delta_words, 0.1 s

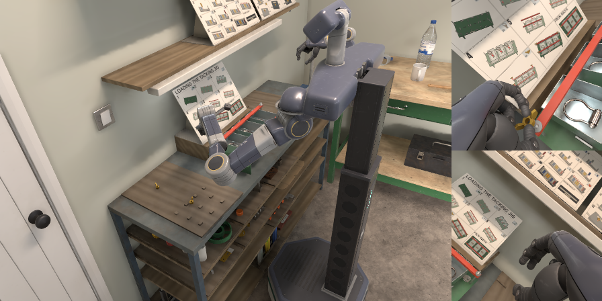R 345 640 1687, -46 88 16, -83 -48 29, 30, tips 15 24 125, 24 69 125, 6 69 125, -10 40 66, -21 40 59. L -118 860 1355, 22 97 10, 43 0 -90, 4, tips 19 -33 107, 22 -58 109, 7 -45 63, -10 -43 56, -22 -42 51. Base. Camera 1038, -4 57 82, 100 7 0

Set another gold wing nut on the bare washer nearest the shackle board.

R right 0 open 1t500499500i500500500m500500500r500500500l500500500 L right 1 down 14 away 8 tipaway 0 close 4t500489494i498512493m500500500r500500500l500500500 B500500500
